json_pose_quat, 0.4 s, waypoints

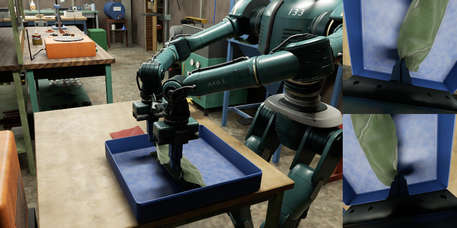R 538 -56 84, -1 -1 -100, 100 -6 -1, 2. L 545 114 84, 0 1 -100, -100 8 0, 2. Base. Camera 891 757 518, -43 -83 -37, -89 45 2
{"right": {"position": [0.538, -0.056, 0.084], "rotation": [0.000, -0.727, -0.687, 0.005], "gripper": 0.002}, "left": {"position": [0.545, 0.114, 0.084], "rotation": [0.004, -0.679, 0.734, 0.001], "gripper": 0.002}, "base": [0.000, 0.000, 0.000]}

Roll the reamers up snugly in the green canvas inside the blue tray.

{"right": {"position": [0.553, -0.056, 0.051], "rotation": [-0.001, -0.727, -0.687, 0.003], "gripper": 0.003}, "left": {"position": [0.561, 0.110, 0.050], "rotation": [0.005, -0.679, 0.734, 0.000], "gripper": 0.003}}
